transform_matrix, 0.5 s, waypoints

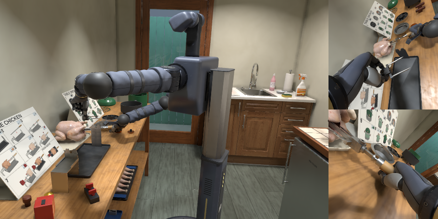R 593 -33 3, 26 -15 -95, 76 -57 30, 0, tips 41 77 94, 20 40 66, 7 38 66, -10 34 61, -20 33 60. L 501 303 240, 0 -1 -100, -86 51 0, 7, tips 15 -31 124, 15 -61 125, 7 -45 63, -10 -43 56, -22 -42 51. Base. Camera -395 1115 613, 45 -85 -27, -88 -48 4
right matrix: 0.591 0.763 0.260 0.593 0.806 -0.574 -0.148 -0.033 0.036 0.297 -0.954 0.003; gripper: 0.000; thumb: 0.041 0.077 0.094; index: 0.020 0.040 0.066; middle: 0.007 0.038 0.066; ring: -0.010 0.034 0.061; little: -0.020 0.033 0.060
left matrix: -0.506 -0.862 -0.005 0.501 -0.862 0.506 -0.006 0.303 0.008 0.001 -1.000 0.240; gripper: 0.007; thumb: 0.015 -0.031 0.124; index: 0.015 -0.061 0.125; middle: 0.007 -0.045 0.063; ring: -0.010 -0.043 0.056; little: -0.022 -0.042 0.051
base: 0.000 0.000 0.000

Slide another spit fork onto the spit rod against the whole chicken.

right matrix: 0.590 0.760 0.272 0.614 0.806 -0.576 -0.137 -0.011 0.053 0.299 -0.953 0.004; thumb: 0.038 0.082 0.091; index: 0.020 0.041 0.062; middle: 0.007 0.040 0.062; ring: -0.010 0.035 0.057; little: -0.019 0.035 0.057
left matrix: -0.506 -0.862 -0.004 0.501 -0.862 0.506 -0.006 0.303 0.008 0.001 -1.000 0.240; gripper: 0.000; thumb: 0.020 -0.069 0.105; index: 0.023 -0.025 0.105; middle: 0.007 -0.044 0.064; little: -0.021 -0.041 0.051
